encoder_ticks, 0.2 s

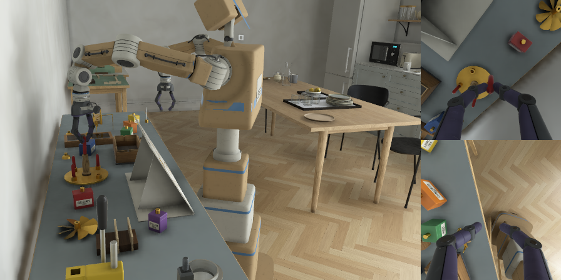R joints 107 45 -122 81 -72 15 -72, 435 -411 156, 0 0 -100, -96 -29 0, 31, tips 0 -24 146, 0 23 146. L joints 111 30 -125 65 -75 26 18, 486 369 206, 0 0 -100, 26 97 0, 7, tips 0 11 146, 0 -12 146. Torso joints 531. Base. Camera -252 1581 653, 20 -93 -31, -98 -22 3
3268,2561,664,2966,1230,2214,1227,31,0,-24,146,0,23,146,3310,2390,627,2782,1197,2344,2250,7,0,11,146,0,-12,146,531,0,0,2048

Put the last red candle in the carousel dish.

3268,2561,664,2966,1230,2214,1228,31,0,-24,146,0,24,146,3309,2388,628,2782,1197,2344,2252,0,0,-4,139,0,14,132,531,0,0,2048
